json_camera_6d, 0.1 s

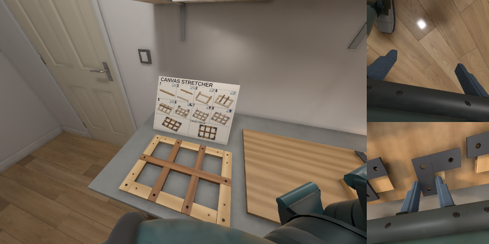R 768 293 388, 0 78 63, 30 -60 74, 30. L -344 867 424, 0 77 64, -94 23 -27, 110. Base. Head -20 39. Camera 1342, 0 -77 -63
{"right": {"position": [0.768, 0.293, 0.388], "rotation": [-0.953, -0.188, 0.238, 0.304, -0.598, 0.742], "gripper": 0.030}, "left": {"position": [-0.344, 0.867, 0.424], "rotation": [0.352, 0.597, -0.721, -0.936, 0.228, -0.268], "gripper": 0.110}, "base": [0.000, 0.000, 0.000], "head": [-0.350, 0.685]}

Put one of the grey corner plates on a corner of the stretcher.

{"right": {"position": [0.768, 0.292, 0.388], "rotation": [-0.953, -0.189, 0.238, 0.304, -0.598, 0.742], "gripper": 0.000}, "left": {"position": [-0.344, 0.867, 0.424], "rotation": [0.352, 0.597, -0.721, -0.936, 0.228, -0.268], "gripper": 0.110}, "base": [0.000, 0.000, 0.000], "head": [-0.347, 0.686]}
